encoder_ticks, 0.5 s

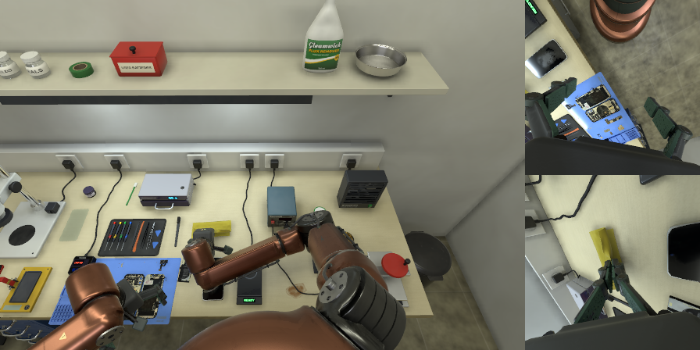R joints 31 41 -64 105 4 -94 19, 575 -289 31, 50 -44 -74, -56 49 -67, 2. L joints 63 39 -67 128 72 -98 97, 427 45 173, 0 0 -100, 0 100 0, 138. Torso joints 444. Camera 65 -55 991, 46 -46 -76, -71 -70 0
2406,2513,1317,3241,2090,981,2262,2,2765,2492,1285,3503,2865,938,3153,138,444

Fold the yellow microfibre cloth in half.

2403,2512,1313,3237,2087,988,2263,12,2764,2492,1285,3503,2865,939,3153,138,444
